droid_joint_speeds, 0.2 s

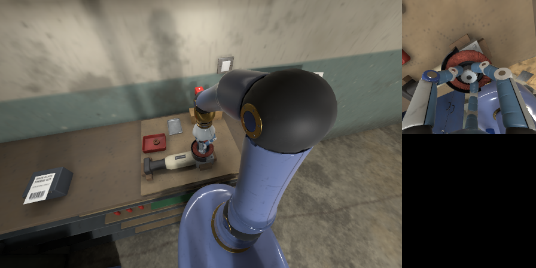R joints -6 3 -2 129 1 48 155, 379 28 132, 0 1 -100, -88 -48 0, 28, tips 0 -21 146, 21 1 145, -13 20 145. Torso joints 579. Base. Head -14 52. Camera 14 132 697, 60 -15 -78, -25 -97 0

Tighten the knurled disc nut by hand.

[0.00, 0.00, 0.00, 0.00, 0.00, 0.00, 0.01, 0.79, 0.000, -0.011, 0.001, 0.010, 0.003, 0.001, -0.005, 0.008, -0.001, 0.000, 0.000, 0.000, 0.00, 0.00, 0.00]
